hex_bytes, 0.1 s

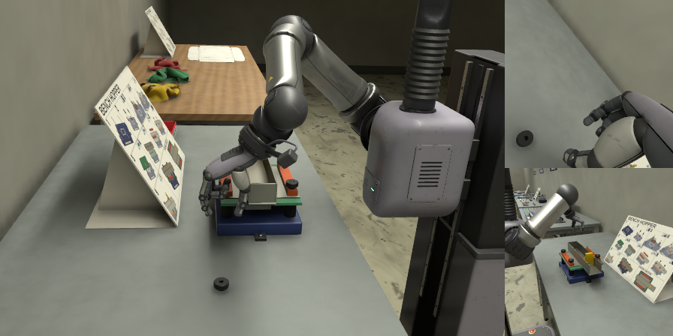R -35 381 736, 0 100 0, -100 0 -4, 23, tips 12 15 104, 13 64 105, 5 37 62, -8 34 55. Base. Camera 522, 1 38 92, 100 -4 0

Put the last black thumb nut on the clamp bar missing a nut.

8408058D57F681671DB7D800800800800800800800800800800800800800800800
